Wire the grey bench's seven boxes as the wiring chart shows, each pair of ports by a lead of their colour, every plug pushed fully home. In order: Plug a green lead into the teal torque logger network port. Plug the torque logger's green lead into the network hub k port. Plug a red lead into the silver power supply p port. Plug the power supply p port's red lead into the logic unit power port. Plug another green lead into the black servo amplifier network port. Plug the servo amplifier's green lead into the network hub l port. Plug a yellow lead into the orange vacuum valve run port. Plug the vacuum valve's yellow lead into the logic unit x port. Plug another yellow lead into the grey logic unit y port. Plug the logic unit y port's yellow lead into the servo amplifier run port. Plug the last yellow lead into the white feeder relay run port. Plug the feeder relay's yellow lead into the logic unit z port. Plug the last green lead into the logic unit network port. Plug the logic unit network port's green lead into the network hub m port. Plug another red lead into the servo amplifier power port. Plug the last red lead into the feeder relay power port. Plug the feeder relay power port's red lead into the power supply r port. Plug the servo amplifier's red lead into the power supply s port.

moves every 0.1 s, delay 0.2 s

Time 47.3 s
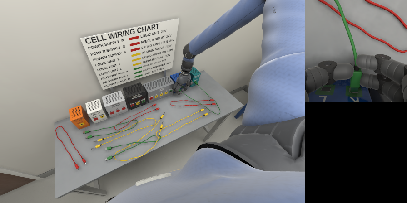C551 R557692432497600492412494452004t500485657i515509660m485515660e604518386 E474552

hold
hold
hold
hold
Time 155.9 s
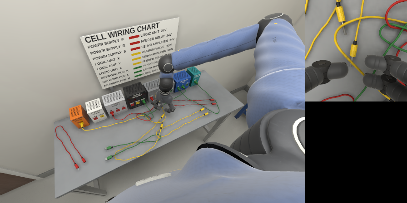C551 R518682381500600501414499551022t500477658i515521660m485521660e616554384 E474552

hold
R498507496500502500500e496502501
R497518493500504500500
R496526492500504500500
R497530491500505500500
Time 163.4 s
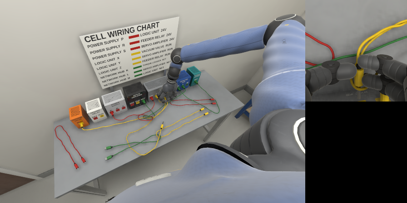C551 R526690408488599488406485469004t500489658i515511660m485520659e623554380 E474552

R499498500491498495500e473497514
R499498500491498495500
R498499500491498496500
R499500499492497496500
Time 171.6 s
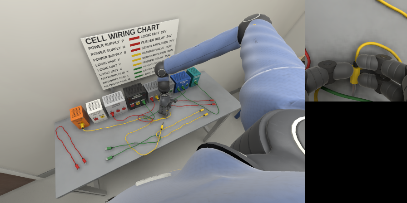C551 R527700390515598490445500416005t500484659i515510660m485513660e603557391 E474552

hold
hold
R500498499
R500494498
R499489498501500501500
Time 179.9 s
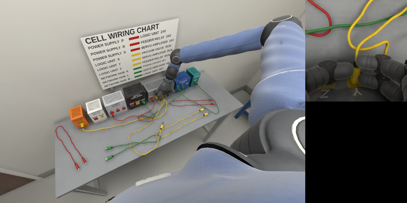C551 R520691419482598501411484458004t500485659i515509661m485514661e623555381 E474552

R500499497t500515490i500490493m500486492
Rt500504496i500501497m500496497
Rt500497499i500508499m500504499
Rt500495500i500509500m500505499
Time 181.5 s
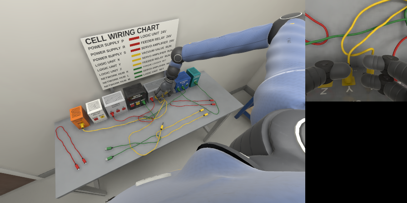C551 R520683409484599503408486463015t500481658i515519660m485518660e627552378 E474552

R495496451498518495500
R495498451497519495500
R495499451497519495500e483503511
R495500452497519495500e479501513
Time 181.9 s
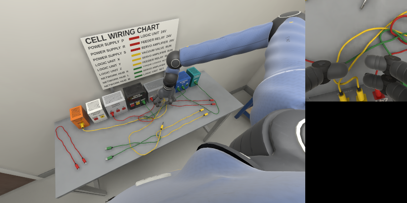C551 R518680389491599505401492488022t500477658i515521660m485521660e625551379 E474552

R496504454497516496500
R496507459497513497500
R497509468498509497500
R497509478498505498500
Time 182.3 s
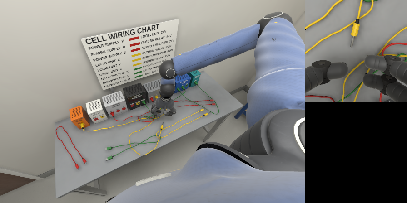C551 R517682368498600503401497515022t500477658i515521660m485521660e616553385 E474552

R498505488
hold
R500499498
hold
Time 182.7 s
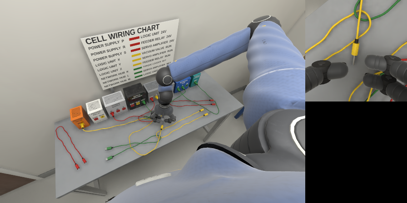C551 R516685361500600501402500522022t500477658i515521660m485521660e610557387 E474552

R499500498
R498509494500501501500
R498519490501503501500e501511500
R498526487501504502500
R497528487501503502500
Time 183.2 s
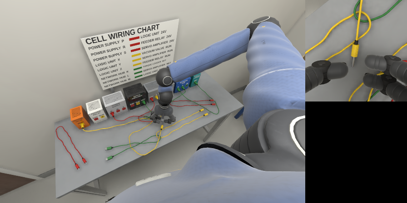C551 R515687360499600500403499522022t500477658i515521660m485521660e610559387 E474552

R499523490501502502500
R500516495
R500510498
R499506499
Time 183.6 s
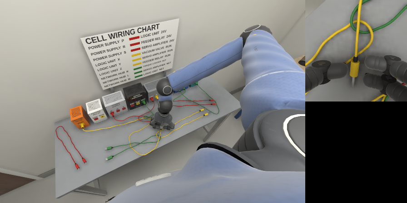C551 R515699355497600502404497527022t500477658i515521660m485521660e608566387 E474552

R499502499
hold
hold
Rt500506500i500496500m500496500
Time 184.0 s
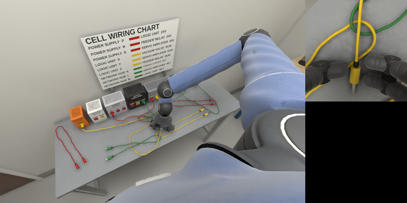C551 R515702355497600502404496527022t500477658i515521660m485521660e608569387 E474552

Ri500495500m500495500
Rt500506500i500495500m500495500
Ri500495500m500495500
Rt500503500i500495500m500495500
Rt500503500i500495500m500495500
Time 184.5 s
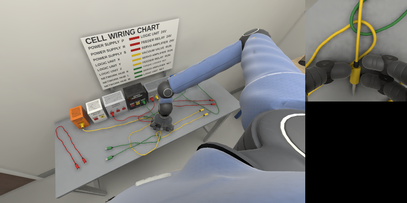C551 R515702355497600502404496527012t500482658i515517660m485517660e609569387 E474552

Rt500499500i500495500m500501500
Ri500495500m500501500
Ri500495500
Rt500501499i500499499m500499499
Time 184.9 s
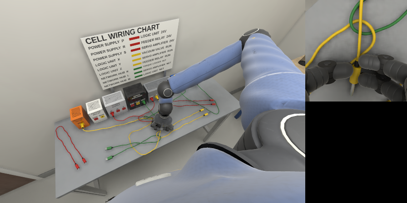C551 R515702355497600502404496527006t500484659i515512660m485514661e609569387 E474552

Rt500505498i500498498m500496498
Ri500498498
Rt500505498i500497498
Ri500496498m500496499
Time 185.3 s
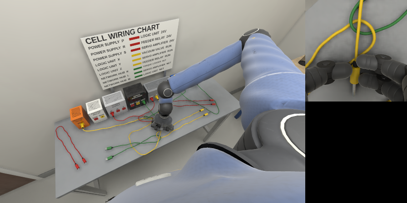C551 R515702355497600502404496527006t500483658i515510660m485514660e609569387 E474552

Rt500505497
Rt500506497i500495497m500495498
Rt500507497
R500496499i500494497m500494497
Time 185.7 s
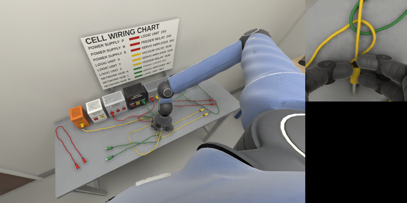C551 R515702355497600502404496527005t500484659i515510660m485514660e609569387 E474552

R500492499
R499485499t500508496i500493497m500493497
R499479499e503486500
R499477499t500509495i500492496m500492497
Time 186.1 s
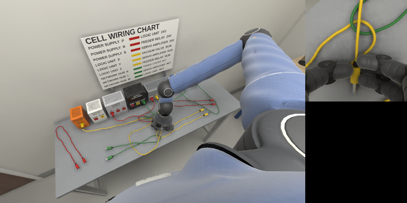C551 R515701355496600502404496527005t500484659i515510660m485514660e609568387 E474552

R499479498
R500487499
Rt500510494i500491495m500491496
hold
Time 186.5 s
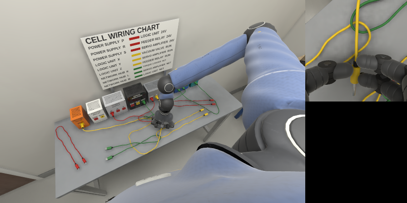C551 R515692355496600502404496527005t500484659i515509661m485514661e610562387 E474552

hold
R493488504500497498500
R484478510500494497500
R473477518500487495500t500512493i500490494m500490495
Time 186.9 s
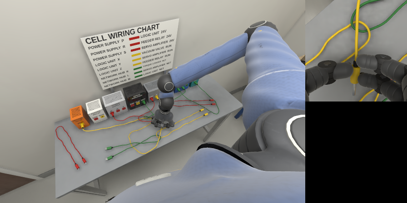C551 R515691355496600502404496527005t500484659i515509661m485513661e610562387 E474552

R466480524501480494500e455482519
R464488527501477494500t500514492i500489493m500489494e449484517
R465497526502476494500e451490515
R466502524503476494500e450494513
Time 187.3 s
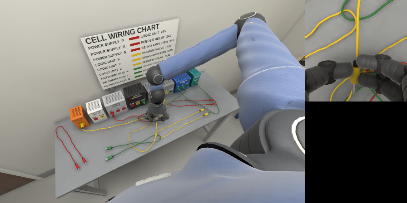C551 R504682363502600502400502508005t500484659i515509661m485513661e595555394 E474552

R467503523503477495500e446482512
R469506522503480496500
R473510520503485497500e462496505
R482514516502492498500
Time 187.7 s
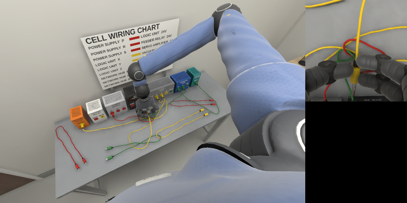C551 R490683375510599507405511471005t500484659i515509661m485514661e571549400 E474552

R489514515502497499500
R493512511
R495509506
R497504503
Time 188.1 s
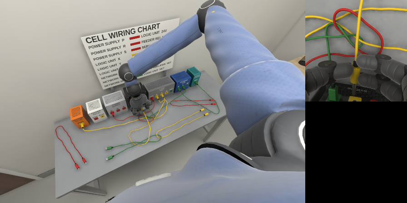C551 R482688384512599511411516458005t500484659i515509661m485514661e559548401 E474552

hold
hold
hold
R497497503
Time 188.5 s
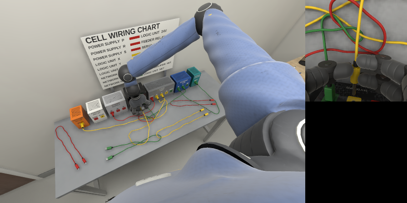C551 R480691386512599511411516458005t500484659i515509661m485514661e558550401 E474552

R495496507
R496497506
R497499504
R497500502
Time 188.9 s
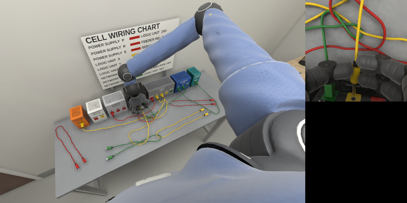C551 R479690388512599512411516458005t500484659i515509661m485514661e557550402 E474552

R498500502
R498499503
R497498505
R496498506
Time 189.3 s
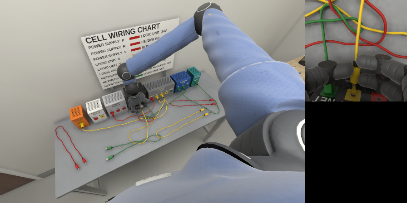C551 R478691390512599511411516458005t500484659i515509661m485514661e557550401 E474552

R496498506
hold
hold
R499498500
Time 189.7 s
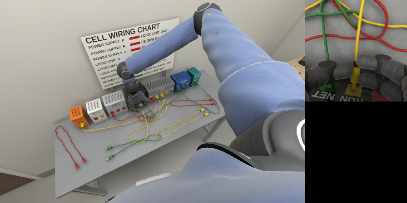C551 R477691393512599511411516458005t500485659i515509661m485514661e556550402 E474552

hold
Rt500516490i500487492m500487493
Rt500520487i500484490m500483491
R499498501t500520486i500483489m500483490
R498498503t500521486m500482490
R496498506501500501500e500497500
R496498507e500497500
